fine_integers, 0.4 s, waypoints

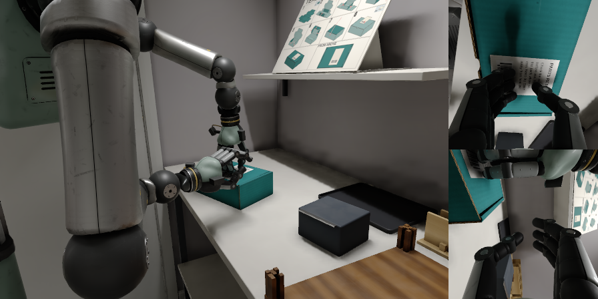R 462 -152 927, 98 -19 -3, 3 0 100, 15, tips 0 -9 141, 23 24 147, 0 24 147, -23 24 147. L 559 -41 876, 8 0 -100, 99 -7 8, 28, tips 0 24 145, 23 -22 146, 0 -22 146, -23 -18 146. Base. Camera -128 -653 1186, 70 67 -26, 68 -73 -6
46175,-15244,92725,13183,10891,10482,1523,0,-873,14077,2303,2403,14672,0,2420,14681,-2303,2398,14684,55932,-4077,87603,22602,21046,929,2816,0,2407,14468,2303,-2191,14603,0,-2179,14594,-2303,-1757,14592,0,0,0

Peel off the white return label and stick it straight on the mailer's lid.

46211,-15275,92695,13198,10888,10481,1539,0,-880,14070,2303,2434,14680,0,2366,14599,-2303,2398,14694,53644,-3873,87369,22627,21067,899,3043,0,2445,14477,2303,-2362,14636,0,-2362,14663,-2303,-2489,14680,-8,-18,-2
